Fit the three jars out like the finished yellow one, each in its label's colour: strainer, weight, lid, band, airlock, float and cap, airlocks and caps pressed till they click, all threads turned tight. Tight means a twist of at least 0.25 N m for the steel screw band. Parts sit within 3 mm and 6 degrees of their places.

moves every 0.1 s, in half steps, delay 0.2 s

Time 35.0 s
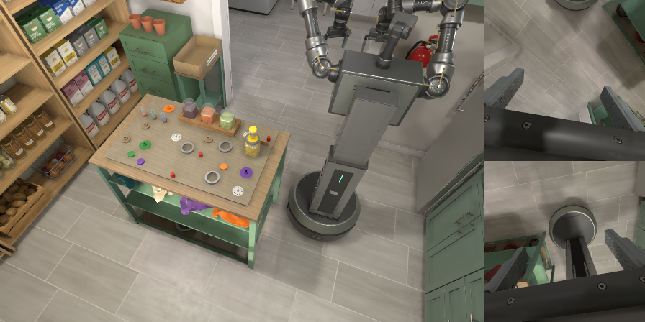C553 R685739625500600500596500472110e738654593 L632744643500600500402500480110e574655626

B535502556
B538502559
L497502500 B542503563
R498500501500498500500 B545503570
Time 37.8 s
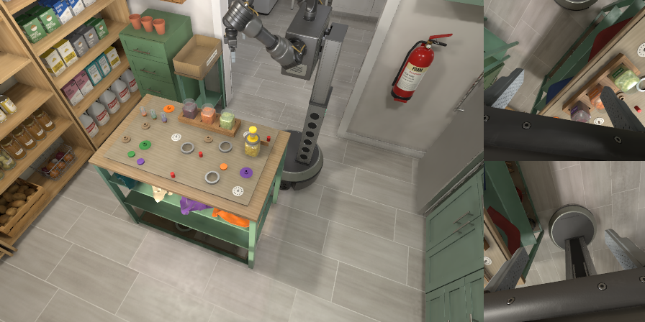C553 R505739675500600500535500594110e542655725 L483744624500600500513500401110e496655564

B515501519
B512501516
L504498505 B507501511
R504500502500502500500 L503498503 B503501505
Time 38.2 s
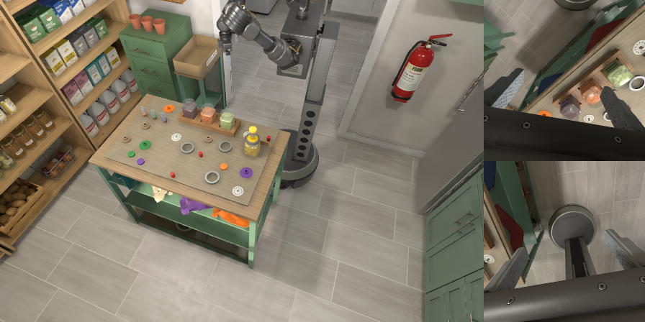C553 R493739669500600500526500597110e526654723 L476744616500600500522500402110e495655558

hold
hold
hold
hold
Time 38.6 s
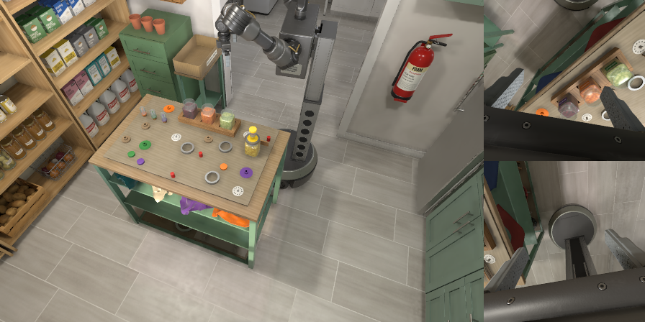C553 R491739668500600500525500597110e523655722 L475744615500600500523500403110e494655557

R499500498
hold
hold
hold
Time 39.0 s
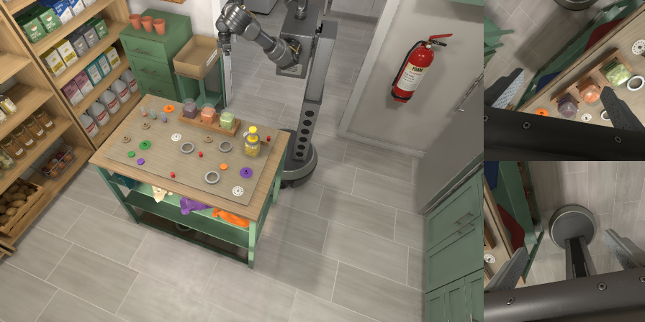C553 R492739667500600500525500597110e522655722 L475744615500600500523500403110e495655557

B501500500
B507500500
B517500500
B527500498
